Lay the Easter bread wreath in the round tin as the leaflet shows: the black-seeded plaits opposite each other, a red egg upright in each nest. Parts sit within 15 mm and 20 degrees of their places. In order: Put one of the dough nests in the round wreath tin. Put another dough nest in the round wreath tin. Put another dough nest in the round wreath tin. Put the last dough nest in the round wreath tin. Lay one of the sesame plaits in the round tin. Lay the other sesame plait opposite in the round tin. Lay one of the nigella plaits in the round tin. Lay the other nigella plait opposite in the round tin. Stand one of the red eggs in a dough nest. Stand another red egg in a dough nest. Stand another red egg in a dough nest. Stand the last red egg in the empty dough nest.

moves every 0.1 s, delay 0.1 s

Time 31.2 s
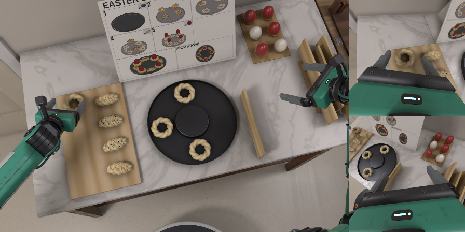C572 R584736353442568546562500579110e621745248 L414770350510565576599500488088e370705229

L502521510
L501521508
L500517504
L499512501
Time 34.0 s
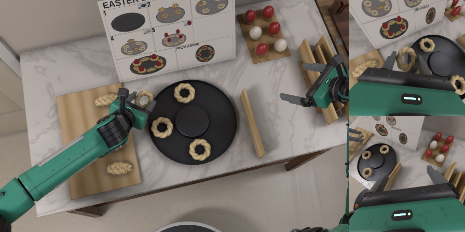C572 R584736353442568546562500579110e621745248 L482765351537564567588499452058e394707253

L558501494501509500500e533501521
L559501494501510500500
L558503495500510500500
L558505494500509500500
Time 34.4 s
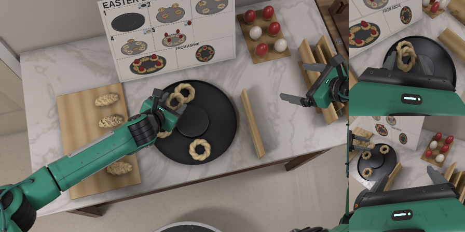C572 R584736353442568546562500579110e621745248 L503766349544564563581500442058e404708259

L558507494500509500500e543500517
L556510494500509500500e544498516
L552512495500509500500e544499513
L544516494500507499500e540503508
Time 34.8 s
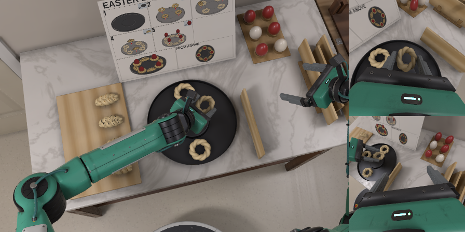C572 R584736353442568546562500579110e621745248 L531771347553565555572500430058e426709268

L532516496500505499500
L519514497500503500500
L508510498
L502505498
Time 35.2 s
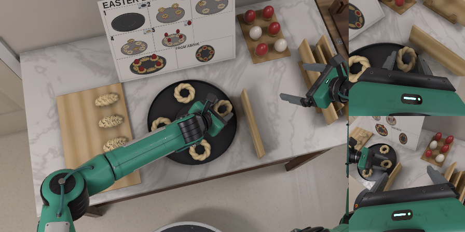C572 R584736353442568546562500579110e621745248 L540777347556564552568500427058e436710268

hold
hold
L499502496
L499506494
L499510493501501500500
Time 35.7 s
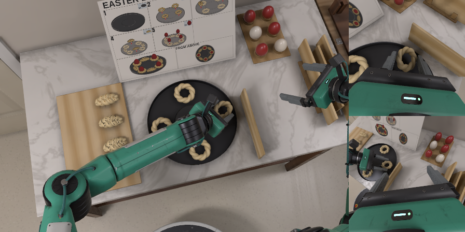C572 R584736353442568546562500579110e621745248 L540779346556564552568500427058e436712268

L499510495
L499508497500500500500
L500505498500500500523
hold
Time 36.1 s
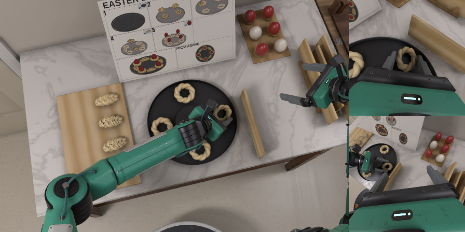C572 R584736353442568546562500579110e621745248 L540783345556564552568500426058e437714266

hold
hold
L499497498
L499492498
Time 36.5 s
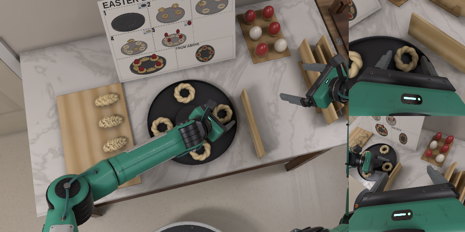C572 R584736353442568545562500579110e621745248 L540783345556564552568500426081e437715266

R498498498500500500460 L496486498
R493500496500499499460 L487478494
R485501493499498499460 L476472490e468484503
R472503487499495500479 L465469487
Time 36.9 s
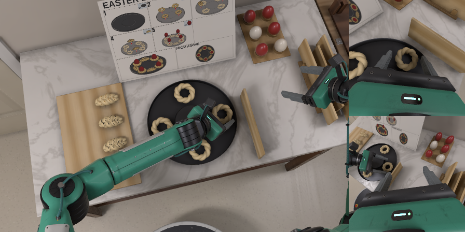C572 R583736353442568545561500579078e621745248 L538778344556564552568501426081e433713267

R460505482500493500500e491507498 L459468485499500500500
R453508479500492499500e489509497 L456470483
R449508477500491499500e489508499 L454471483
R449508477499491499500e490507500 L454474483
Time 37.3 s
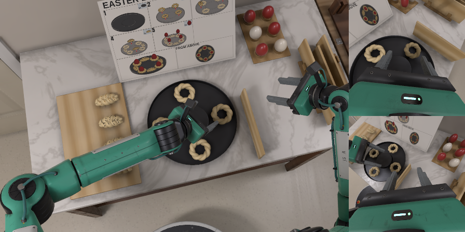C572 R565739345439569538553500585057e617749246 L520764337556565552568500427081e408703263

R449509477499491499500e488507502 L454474483499501501500
R449509477500490499500e487508503 L454475482
R449509477500490499500e486508505 L453475482
R448510477499491499500e485508506 L452476482
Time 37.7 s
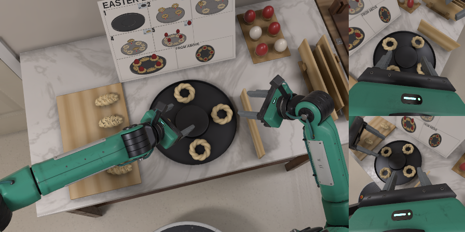C572 R544743336435570529541500591057e612752247 L500754330556565551567500426081e389692256

R449510477499491500500e483508507 L452476483
R449511477500491500500e482509508 L453476482499500501500
R450511477500491499500e479510509 L453477482
R450511476500490499500e476510510 L452477482
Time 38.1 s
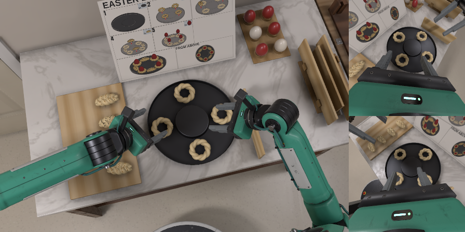C572 R522748327433571520529500596057e604755250 L480744323555566551568500426081e373679245

R449511476500490499500e474509510 L451478482
R449512477500491499500e473509510 L451478482
R450512477499491499500e471509509 L452479482
R450512477499491499500e469509508 L451479482499501501500
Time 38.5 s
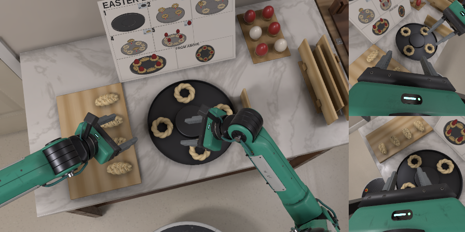C572 R501754317432573511515500599057e593759253 L460735316555566551568500426081e362664229

R451513477500491499500e468508507 L452480482
R451514477500491499500e468508506 L451480482
R451514477500491499500e467507506 L451482482
R452514478500491500500e467505506 L452482482499500501500
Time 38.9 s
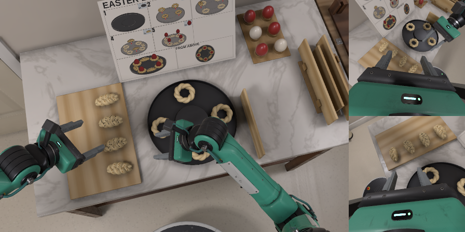C572 R480760308432574502502500600057e579762256 L439727309555567550567500426081e353658210

R455514479500491500500e468504504 L454484483
R462513483500493499500 L461487486
R470510486500495499500 L470491489
R481507490500496500500 L480494492
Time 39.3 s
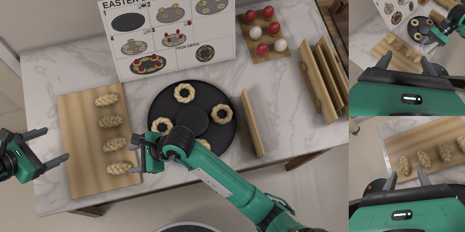C572 R462766300434575494491500600057e568764257 L421721302554568550567500426081e349661194

R489504494 L488496495
R496501497 L496498498
R500500499 L500499499
L501499499
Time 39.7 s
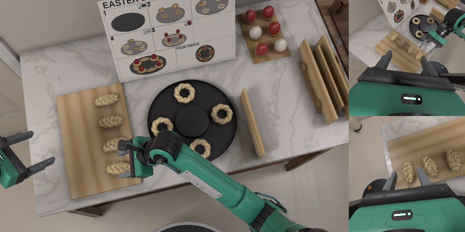C572 R457767297434575492488500599057e566764257 L416720301554568549567500426081e349662190

hold
hold
hold
R502500500 L503499500
R503500501 L504499501
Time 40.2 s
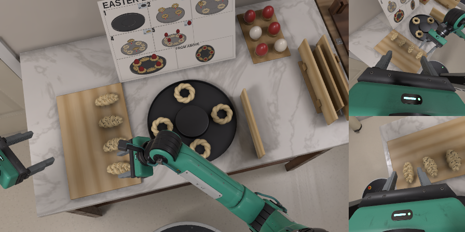C572 R457767297434575492488500599057e566764257 L416720301554568549567500426081e349662190

hold
hold
L501499499
hold
R500502499
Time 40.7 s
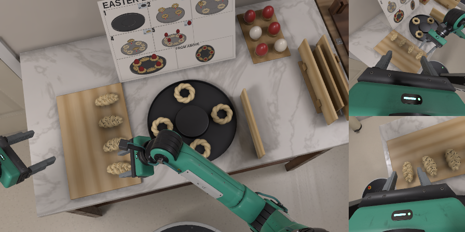C572 R457768298434575492488500599057e566764257 L416720301554568549567500426081e349662191

R495509499
R491516499e493502493
R489522498
R491524498
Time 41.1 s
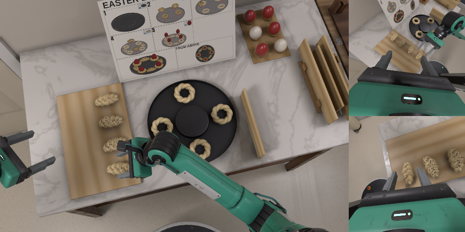C572 R454772298434575492488500599057e564764255 L416720301554568549567500426081e349662191

R496519499
R500511499
hold
hold
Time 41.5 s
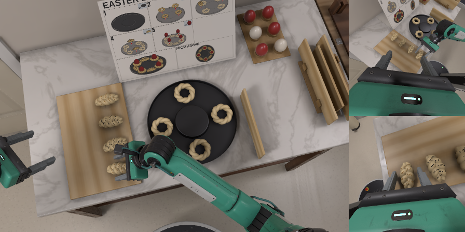C572 R452780297434574492488500599057e564765254 L416720301554568549567500426081e349662191

R501499500500501500477
hold
hold
hold
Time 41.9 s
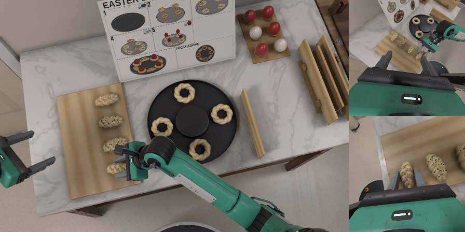C572 R452780297434575493489500599038e564765254 L416720301554568549567500426081e349662191

hold
R501493500
R503486500
R512481505500505501500
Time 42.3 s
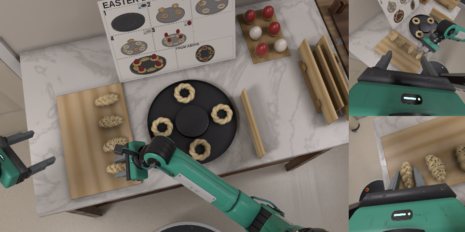C572 R452777297434575493489500599037e564764255 L416720301554568549567500426081e349662191

R524478510500510501500e511501493
R537481515500515500500e518502486
R544486519501518500500e523501483
R548493521501519500500e525500480
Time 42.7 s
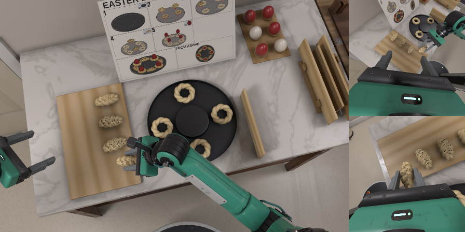C572 R466770303433574506509500600037e572765249 L416720301554568549567500426081e349662191

R549497521500520500500e525499477
R549502521500520500500e523499476
R547506521500520500500e520498475
R542509518500517500500e516498477
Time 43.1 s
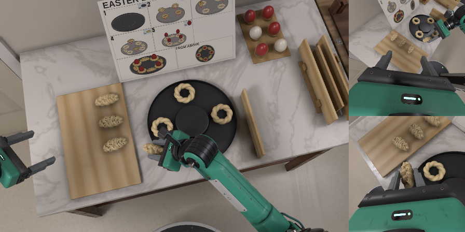C572 R486770313438574524537500593037e582764239 L416720301554568549567500426081e349662191

R536512515501514500500
R525512510501510500500
R515510505500506499500
R507506502500503499500
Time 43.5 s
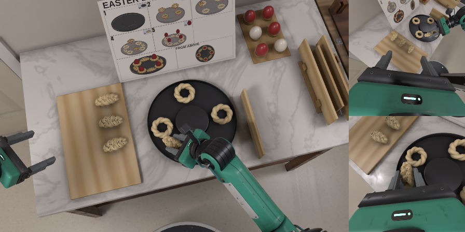C572 R497775317442574534551500586037e587763232 L416720301554568549567500426081e349662191

hold
hold
hold
hold
R501506499500500501500
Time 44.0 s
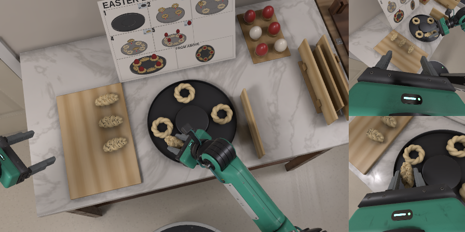C572 R497776318443575535552500586037e587763232 L416720301554568549567500426081e349662191

R501513498
R501514498
R500510499500500500515
hold
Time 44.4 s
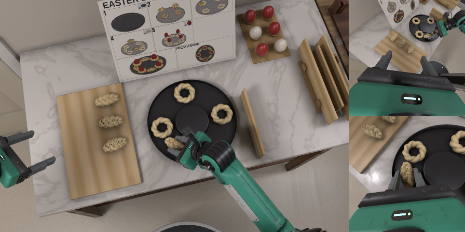C572 R497781317443574535552500586050e587763230 L416720301554568549567500426081e349662191

R501501499
hold
R501498500
R501493500
R499487501500499501500
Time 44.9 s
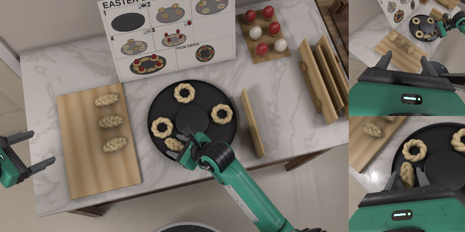C572 R497781317443574534552500586052e587763230 L416720301554568549567500426081e349662191

R491481507500496501500
R481478513500492500500
R471479521500487500500e480502550
R464482526500484500505e474499557
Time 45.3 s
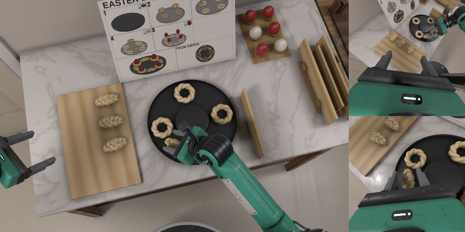C572 R493774320440574531547500589052e585764238 L416720301554568550567500426081e349662191

R459484528500483500500
R459487528500483500500
R459490529500482501500
R460492529500482501500e465483551
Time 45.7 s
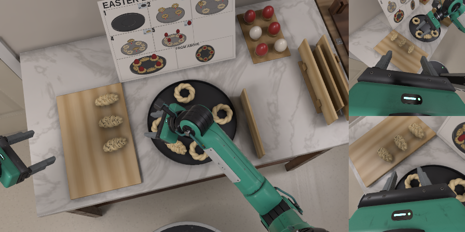C572 R474768333434574514521500598057e571760268 L416720301554568549567500426081e349662191

R460494529500482500500e461481547
R459495528500482500500
R460497528500482500500
R463498527500484501500
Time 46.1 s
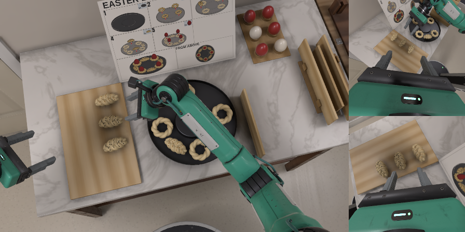C572 R456766346433574496494501600057e554751288 L416720301554568549567500426081e349662191

R469500523500486501500
R475501518500489500500e467476523
R484502511501493500500e475483514
R491501506501496500500
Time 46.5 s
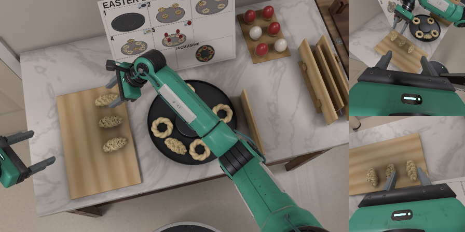C572 R443767355435574482475501597057e541741298 L416720301554568549567500426081e349662190

R497500503
R500500501500499500500
hold
hold
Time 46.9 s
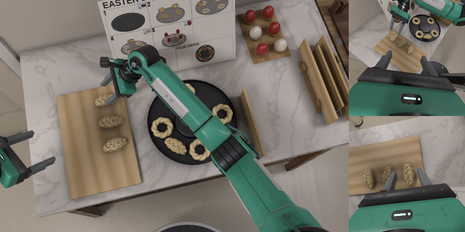C572 R441767356436574481472501596057e540739299 L416720301554568549567500426081e349661190

R499507499
R496516498501499500500
R494523497
R493525498501499501500
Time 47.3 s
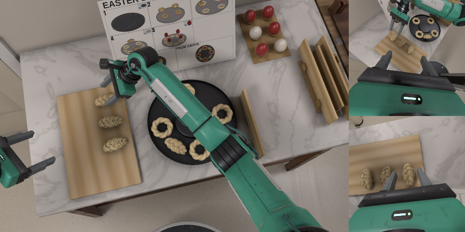C572 R440772356436574481471500596057e538739298 L416720301554568549567500426081e349662190

R496521498
R499512498500500500500
R501505499
hold
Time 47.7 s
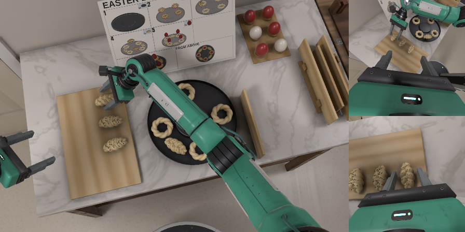C572 R438780355436574480470500596057e537740297 L416720301554568549567500426081e349661190

hold
R501499500500500500477
hold
hold
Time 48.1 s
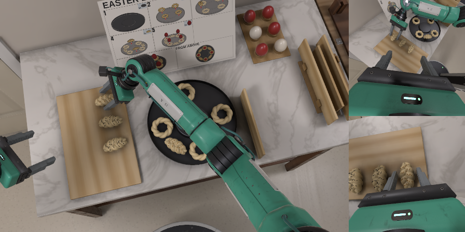C572 R438780355436574480470500596043e537740297 L416720301554568549567500426081e349661190

R502499499
R502498499
R502493499
R504486500500501500496
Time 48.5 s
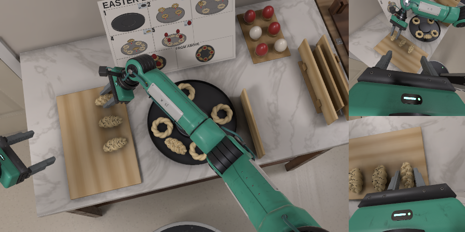C572 R438779355436574480470500596038e537740298 L416720301554568549567500426081e349662190

R515482501500504500500e511506497
R528481501500508501500e522513492
R542484502500511501500e534518488
R551486503500514500500e541518486
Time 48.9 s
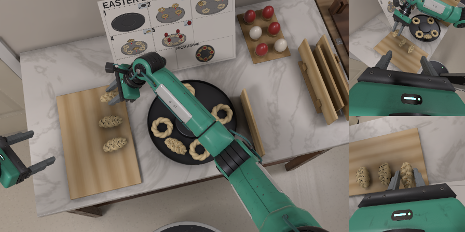C572 R448772356434574488481499598037e547745294 L416720301554568549567500426081e349662190

R556491503500515500500e543517483
R556494503500515500500e542514481
R556496504500516500500e541512480
R556498504500516500500e538511479
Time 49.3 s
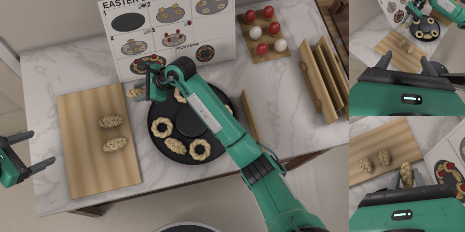C572 R469769357433574501500499600037e561750288 L416720301554568549567500426081e349662190

R557499503500516501500e537509477
R557501503500516500500e535507476
R557502503500516500500e534505476
R556504503500516500500e531505476
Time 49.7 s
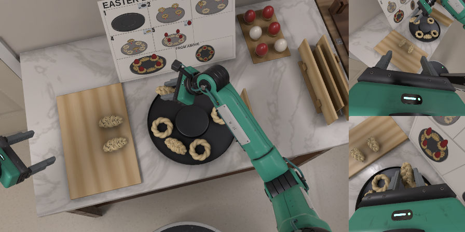C572 R496769360435574519527499596037e581755276 L416720301554568549567500426081e349662191

R555506503500515500500e528504475
R553508503500515500500e525502475
R546510502500513500500e520501478
R537511502500510500500e514501482
